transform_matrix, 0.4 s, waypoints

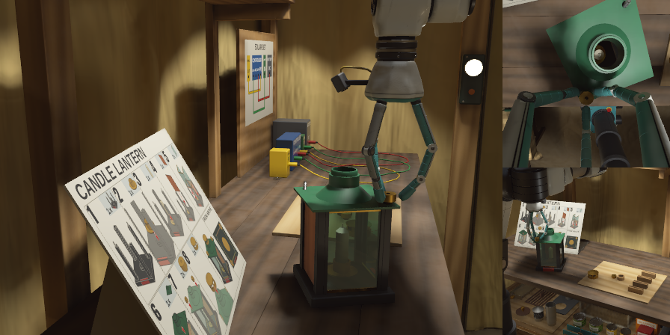R 469 115 186, 0 0 -100, -55 -84 0, 30, tips 0 -21 200, 19 11 200, -19 11 199. Camera 513 933 402, 21 -95 -22, -98 -21 0
matrix: 0.837 -0.547 -0.001 0.469 -0.547 -0.837 0.001 0.115 -0.001 -0.001 -1.000 0.186; gripper: 0.030; thumb: 0.000 -0.021 0.200; index: 0.019 0.011 0.200; middle: -0.019 0.011 0.199

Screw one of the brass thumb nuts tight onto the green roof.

matrix: 0.995 -0.095 0.000 0.469 -0.095 -0.995 0.001 0.115 0.000 -0.001 -1.000 0.184; gripper: 0.007; thumb: 0.000 -0.016 0.200; index: 0.011 0.007 0.200; middle: -0.012 0.007 0.199
